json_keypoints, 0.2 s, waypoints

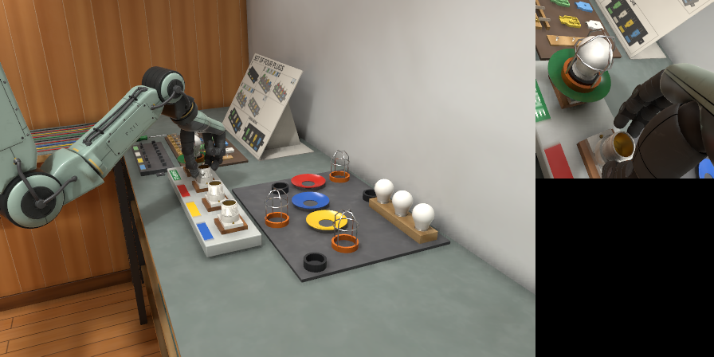R 435 328 88, 0 0 -100, 68 74 0, 42, tips 20 25 149, 31 86 150, 8 86 150, -14 49 74. Base. Camera 419 -762 512, 15 91 -39, 98 -17 -3
{"arm": {"points": [435.3, 328.7, 207.5, 414.5, 305.7, 87.5, 456.4, 351.1, 87.5], "thumb": [20.1, 25.0, 148.5], "index": [31.0, 86.2, 150.3], "middle": [8.1, 85.7, 150.0], "ring": [-13.5, 49.1, 73.7]}, "base": [0.0, 0.0, 0.000]}

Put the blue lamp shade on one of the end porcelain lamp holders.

{"arm": {"points": [435.9, 328.7, 215.9, 414.2, 304.8, 96.0, 457.7, 352.0, 95.9], "thumb": [19.1, 23.2, 148.6], "index": [30.6, 89.4, 150.3], "middle": [8.1, 89.5, 150.0], "ring": [-13.6, 48.6, 78.6]}}
